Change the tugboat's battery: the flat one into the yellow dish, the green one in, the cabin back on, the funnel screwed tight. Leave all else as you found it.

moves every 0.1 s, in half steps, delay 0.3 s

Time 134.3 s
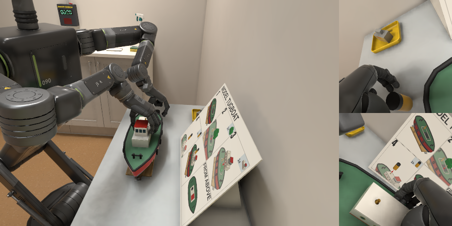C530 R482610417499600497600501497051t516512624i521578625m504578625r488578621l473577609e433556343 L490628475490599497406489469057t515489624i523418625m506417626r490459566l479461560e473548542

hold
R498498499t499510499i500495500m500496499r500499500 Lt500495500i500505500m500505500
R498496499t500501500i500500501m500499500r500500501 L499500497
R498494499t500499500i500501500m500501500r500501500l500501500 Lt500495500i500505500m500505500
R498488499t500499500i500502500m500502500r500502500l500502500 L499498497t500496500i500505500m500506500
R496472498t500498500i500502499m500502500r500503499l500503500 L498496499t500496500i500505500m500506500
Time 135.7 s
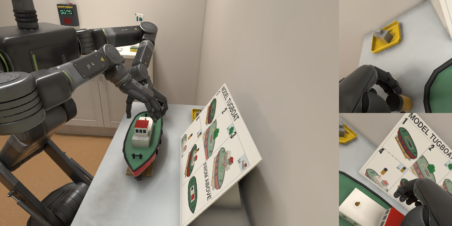C530 R480593407499600497600501497081t516498625i521595625m504595625r488595622l473593608e425546334 L491628475490599497406489469028t515477624i523433625m506435626r490459566l479461560e474547541

R476482375l499503499 Lt500496499i500501499m500503498
R477482373e388498441 Lt501488497i500503498m500506497r500500498l500500498
R476482375 Lt502481495i499505498m500508497r500500497
R477482382 L498494499t501485497m500507498l501500497
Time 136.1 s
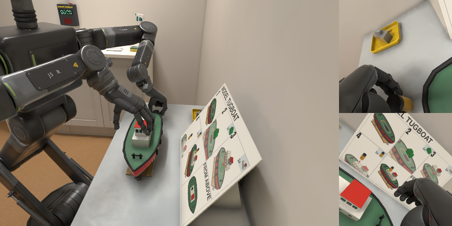C530 R476589382500600499600500496082t515498624i521595625m504595625r488596622l473594607e405547318 L490628475490599497406489469026t515478625i524437626m506437625r490459566l479461560e473547542

R480484396503500499500 L498490499t501487497r500500497l501499497
R485488420 L497472501m499508497r500500497
R490490446 L499452502l500500498
R494494474 L500426500t500488497r500500497l500500498
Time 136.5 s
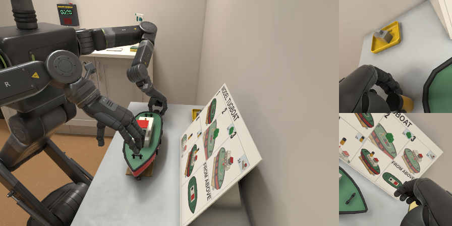C530 R471586358500600499600500496082t515498624i521595625m504595625r488596622l472596606e385547311 L490627475490599497406489469023t516474624i523436625m507437626r490460563l479461557e473547542

L500408496500498500500e490460509
L494402474500488500500r500499497l500499498e509448478
R500498500500502500500 L490408446500474500500t500486497i499507498m500508497r500499497l500499498e537446433
L485422411501460498500t501484496i499508498m500509497l500499498e561444380
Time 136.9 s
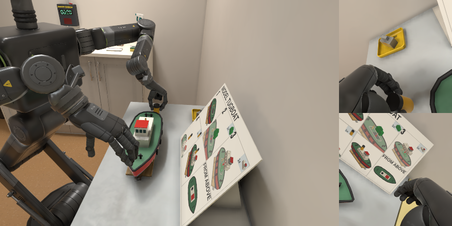C530 R470585351500600500600500496082t515498624i521595625m504595625r488596622l472596606e379547310 L490614475490599497406490468023t515475624i523436625m506437626r490460560l479460554e471542544

L481434388503450499500t501482495m500510496r500499498l500499498e563442342
L478442376502446501500e541416322
L475444373499442502500r500499499e508394319
L476442375498442499500i499508497r499499499e482394330
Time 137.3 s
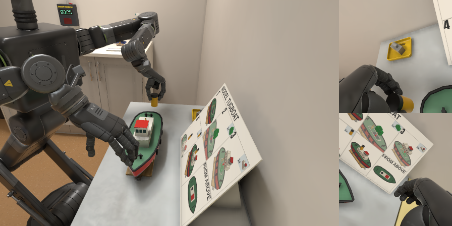C530 R470585351500600500600500495082t515498624i521595625m504595625r488596622l472596606e379547310 L488598460492600494416491446023t515475624i523437625m506437626r490459557l478459552e480531524

L476450386498446499500e469424351
L481486414499460502500e481470390
L490524450499476502500
L497540481499490502500
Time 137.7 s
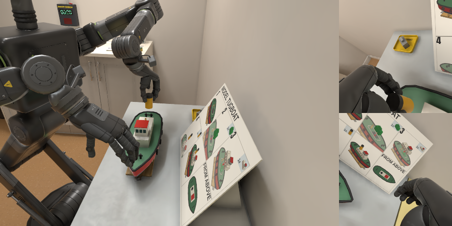C530 R470585350500600500600500495082t515498624i521595625m504595625r488596622l472596606e379547310 L483588434495600492443491418023t515474624i524437625m506437626r490458556l478458551e479512490

L499536497
L498520504498500499500
hold
hold
